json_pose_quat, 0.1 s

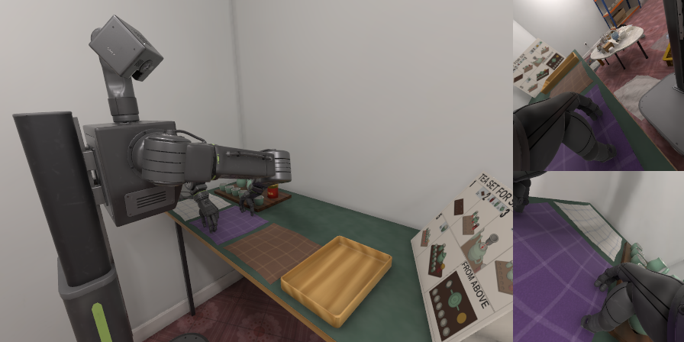R 498 109 13, 1 0 -100, -1 100 0, 49, tips 13 8 105, 20 70 105, 6 70 105, -8 34 56, -18 33 50. L 297 112 14, 0 0 -100, -1 100 0, 50, tips 13 -8 105, 20 -70 106, 5 -71 105, -8 -34 55, -18 -33 50. Base. Camera -92 -698 483, 61 75 -27, 76 -64 -6
{"right": {"position": [0.498, 0.109, 0.013], "rotation": [0.003, -0.007, 1.000, 0.001], "gripper": 0.049, "thumb": [0.013, 0.008, 0.105], "index": [0.020, 0.070, 0.105], "middle": [0.006, 0.070, 0.105], "ring": [-0.008, 0.034, 0.056], "little": [-0.018, 0.033, 0.050]}, "left": {"position": [0.297, 0.112, 0.014], "rotation": [0.001, -0.006, 1.000, 0.001], "gripper": 0.050, "thumb": [0.013, -0.008, 0.105], "index": [0.020, -0.070, 0.106], "middle": [0.005, -0.071, 0.105], "ring": [-0.008, -0.034, 0.055], "little": [-0.018, -0.033, 0.050]}, "base": [0.000, 0.000, 0.000]}

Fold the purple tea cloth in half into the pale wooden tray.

{"right": {"position": [0.499, 0.109, 0.011], "ring": [-0.009, 0.035, 0.055]}, "left": {"position": [0.296, 0.112, 0.011], "thumb": [0.013, -0.009, 0.105], "ring": [-0.009, -0.034, 0.055]}, "base": [0.000, 0.000, -0.001]}
